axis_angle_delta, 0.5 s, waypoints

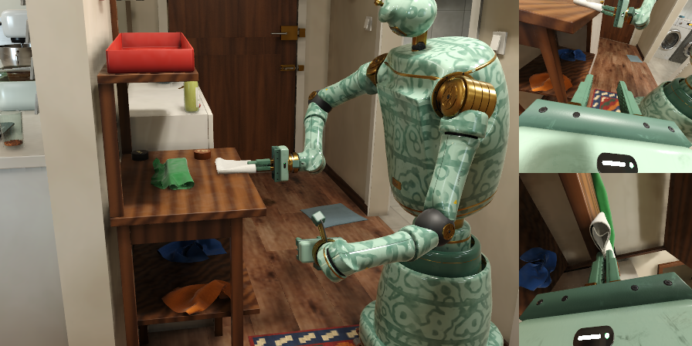R 552 -256 786, 100 1 -1, 1 -1 100, 4. L 486 212 727, 2 -97 -23, -100 -2 -3, 44. Base. Camera 848 1419 1324, -18 -93 -31, -98 19 0

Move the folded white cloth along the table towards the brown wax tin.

right position: 0.0 -7.0 -0.1; gripper: 0.0
left position: 0.0 0.0 -0.5; rotation: -0.92 0.35 -0.20 4.1
base: 0.0 0.0 0.0
